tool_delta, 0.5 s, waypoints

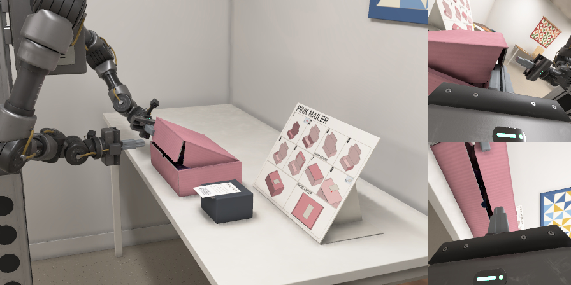R -232 497 1629, 88 3 48, 3 -100 2, 0. L -205 506 1789, 36 0 -93, -89 -29 -35, 2. Base. Camera 1412, 0 29 96, 100 -1 0

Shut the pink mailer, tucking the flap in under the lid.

R500500500 L500498500500500505501 B500500501
